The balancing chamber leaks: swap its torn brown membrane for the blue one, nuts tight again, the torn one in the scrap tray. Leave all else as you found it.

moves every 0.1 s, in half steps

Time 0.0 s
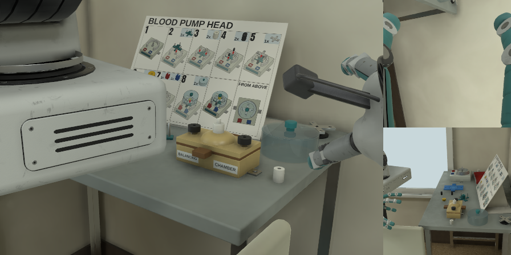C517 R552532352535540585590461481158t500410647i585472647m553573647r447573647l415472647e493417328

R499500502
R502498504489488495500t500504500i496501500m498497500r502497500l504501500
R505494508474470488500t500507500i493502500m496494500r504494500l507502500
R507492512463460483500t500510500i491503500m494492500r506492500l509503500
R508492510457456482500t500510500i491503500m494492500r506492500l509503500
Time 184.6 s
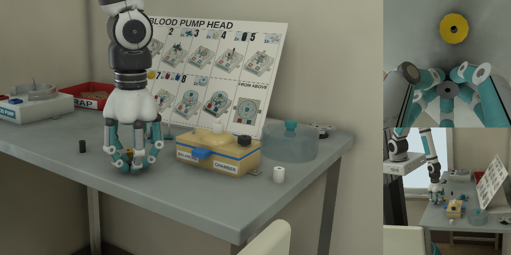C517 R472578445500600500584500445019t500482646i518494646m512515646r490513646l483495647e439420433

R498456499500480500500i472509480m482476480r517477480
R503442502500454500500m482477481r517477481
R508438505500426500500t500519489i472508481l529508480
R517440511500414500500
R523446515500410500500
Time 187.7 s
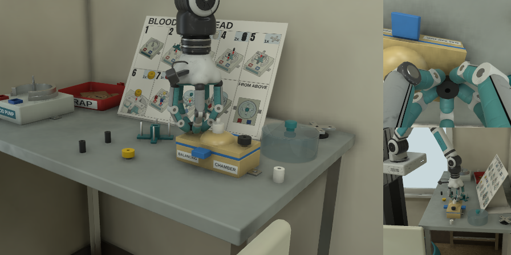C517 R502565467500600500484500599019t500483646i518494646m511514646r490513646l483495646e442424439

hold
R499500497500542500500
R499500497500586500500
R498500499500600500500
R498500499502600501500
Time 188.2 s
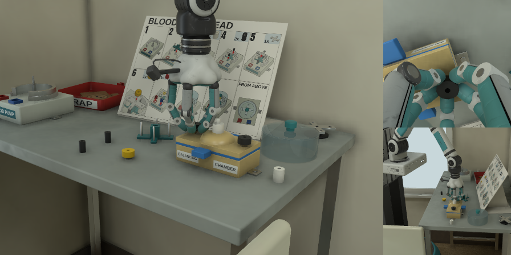C517 R502565466500600500543500590019t500483646i518494646m511514646r490513646l483495646e442424439

R498500499502602501500
R498500499500602500500i471506481m480479481r518479482l530507479
R498500499500602500500
R498500499501602498500
R500500500501600498500
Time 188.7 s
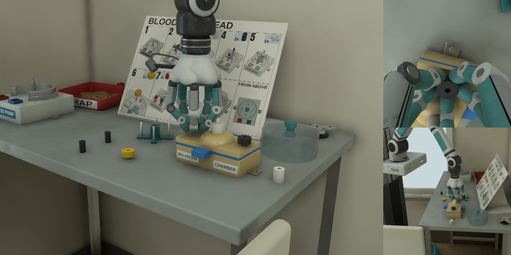C517 R502565466500600500599500516019t500483645i518494646m511514646r490514646l483494646e442424439

R500500500500600500500
R500500500502602501500
R500500500501602498500
R500500500501600498500
R500500500501600498500
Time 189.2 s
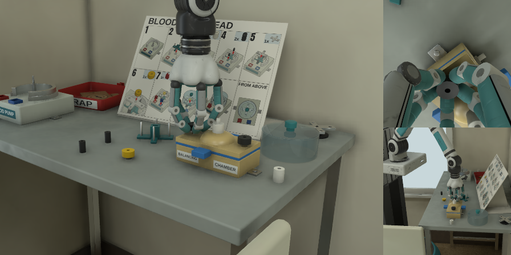C517 R501565466500600500570500429019t500483645i518494646m511514646r490514646l483494646e442424439

R501500498500602500500
R501500498500602500500
R501500498501602498500
R501500498501602498500
R501500498501600498500
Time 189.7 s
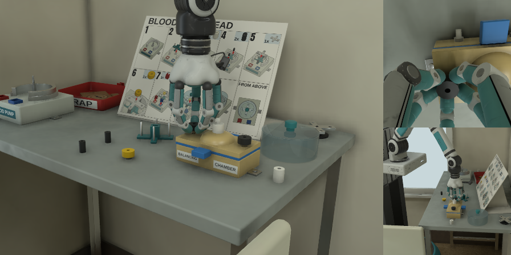C517 R501565466500600500481500402019t500483645i518494646m511514646r490514646l483494646e442424439

R501500498501600498500
R501500498500602500500
R501500498500594500500t500515491i478505486m484484487r513483487l523507485
R501500498500558500500t500505497i492502496m494494496r505494496l508502496
R502500497501520498500t500499500i500499500m501500500r500501500l500499500
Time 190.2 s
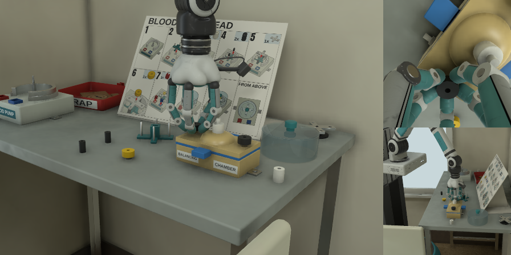C517 R501565467500600500420499440020t500482646i518494646m512515646r489514646l483494647e442424439

Rl500499500
Rt500499500i501499500m500500499r500500499l500499500
Rm500500499r500500499
Rt500497500i503499500m501502500r499502500l498499499
Rt500496500i506498500m502503500r498503500l497499499
Rm502503500r498503500l496499499
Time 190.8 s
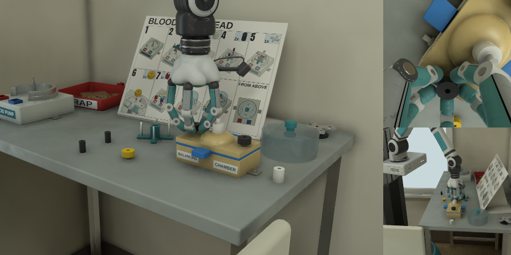C517 R501565467500600500420500440028t500477646i519494645m514518646r487517646l479493646e442424439

R499498497502496501500t500499500i507497501m501502500r499502500l498499500
R501492496502484501500i508497501
R503486495500466500500i507497501r501500500
R502490497500434500500i507497501
R499496497499406502500
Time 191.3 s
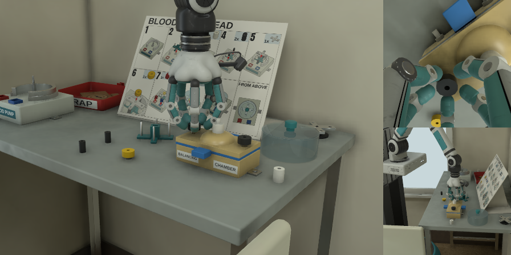C517 R502564466501600500439500421030t500477646i525491646m514519646r487519646l478492647e441423439

R499498497499396502500i499500501r499501500l499500500
R499498497500396500500t500499500i497501500m500501500
R499498497500396500500i497502500r498501500
R498498499500396500500t500498500i498501500l499500500
R500498500500394500500r499501500
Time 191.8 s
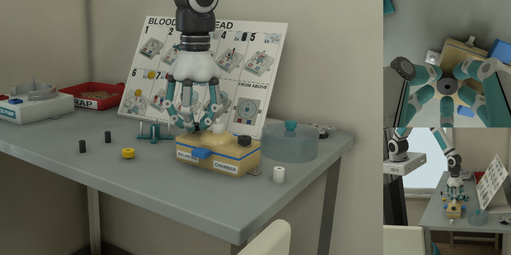C517 R501564466500600500542499409032t500476646i524492646m513519646r485520646l477492647e441423439

R501500498500394500500t500499501m503501501
R499500497500396500500
R499498497500396500500
R498498499499394502500
R498498499499394502500
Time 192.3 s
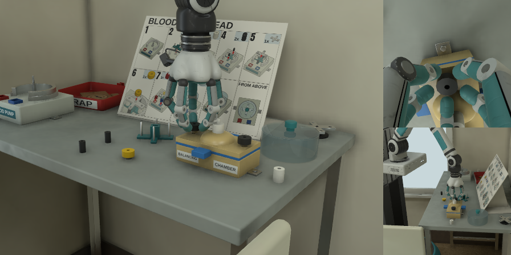C517 R501564466500600499599500486033t500475647i524492646m515520646r485519646l476492647e441423439

R498498499500396500500
R501498498500396500500
R499500497500396500500r500502501
R499500497500394500500
R499498497500394500500
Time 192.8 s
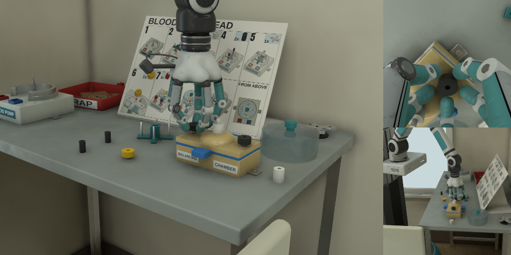C517 R502564466500600500565500576034t500475647i524492646m515520646r485521647l476492647e441423439

R498498499500396500500
R498498499500396500500
R501498498500396500500
R501500498500396500500l497501501
R498498499500394500500l499500500
